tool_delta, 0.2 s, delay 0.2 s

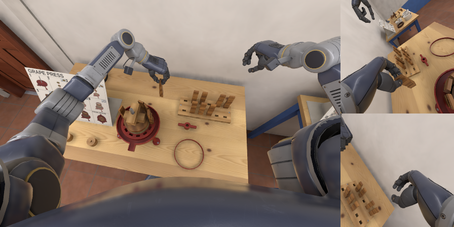R 301 436 401, -5 98 17, -29 -17 94, 16, tips 15 31 124, 24 63 125, 6 62 125, -10 40 66, -22 39 59. L -47 573 434, 5 100 0, -100 5 7, 5, tips 15 -37 124, 23 -57 125, 6 -56 125, -10 -42 56, -22 -41 51. Base. Head -5 65. Camera 844, 0 91 42, 100 0 0

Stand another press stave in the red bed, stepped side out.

R500500500500500500501t500501500i500500500m500500500r500500500l500500499 L516546468502505558495t502481492i498509497m499510495r500501500l500500500 B500500500
